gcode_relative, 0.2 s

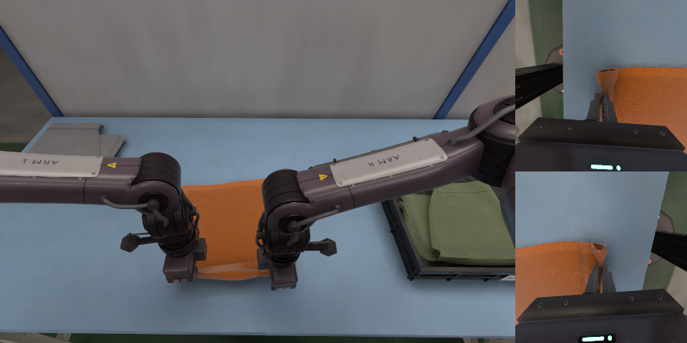R 340 -44 58, 4 0 -100, -99 -10 -4, 5. L 338 148 67, -10 -1 -99, 99 5 -10, 5. Base. Head 0 49. Camera 134 1 647, 66 0 -75, 0 -100 0

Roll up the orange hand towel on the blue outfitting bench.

T1 G91 G1 X-5.2 Y3.3 Z2.2 A0.1 B3.2 C-0.9 S6.3
T2 G91 G1 X-2.8 Y2.9 Z0.3 A0.0 B0.0 C0.0 S6.0
